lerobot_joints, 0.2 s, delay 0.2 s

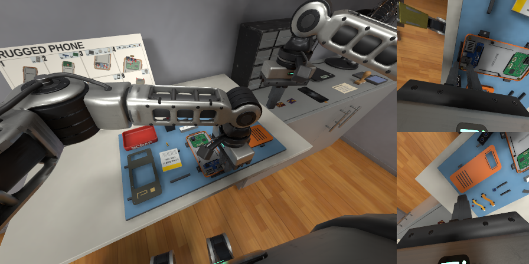R joints 85 68 -72 108 92 -104 -126, 407 -328 140, 0 0 -100, 24 97 0, 0. L joints 87 -14 -96 85 87 -84 18, 306 -153 29, 0 0 -100, 99 15 0, 20. Torso joints 383. Base. Head -15 47. Camera 117 -20 405, 65 -17 -74, -26 -97 0
{"right_j1.pos": 84.7, "right_j2.pos": 68.1, "right_j3.pos": -71.6, "right_j4.pos": 107.9, "right_j5.pos": 92.1, "right_j6.pos": -103.5, "right_j7.pos": -126.4, "right_grip.pos": 0, "left_j1.pos": 86.6, "left_j2.pos": -13.8, "left_j3.pos": -96.5, "left_j4.pos": 85.4, "left_j5.pos": 87.3, "left_j6.pos": -84.2, "left_j7.pos": 18.3, "left_grip.pos": 18, "t1.pos": 383.0, "forward.pos": 0.0, "left.pos": 0.0, "turn_left.pos": 0.0, "pan.pos": -14.9, "tilt.pos": 47.5}

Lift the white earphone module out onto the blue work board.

{"right_j1.pos": 84.7, "right_j2.pos": 68.1, "right_j3.pos": -71.6, "right_j4.pos": 107.9, "right_j5.pos": 92.1, "right_j6.pos": -103.5, "right_j7.pos": -126.5, "right_grip.pos": 0, "left_j1.pos": 86.6, "left_j2.pos": -13.8, "left_j3.pos": -96.4, "left_j4.pos": 85.5, "left_j5.pos": 87.3, "left_j6.pos": -84.3, "left_j7.pos": 18.3, "left_grip.pos": 12, "t1.pos": 382.9, "forward.pos": 0.2, "left.pos": 0.0, "turn_left.pos": 0.0, "pan.pos": -15.0, "tilt.pos": 47.4}
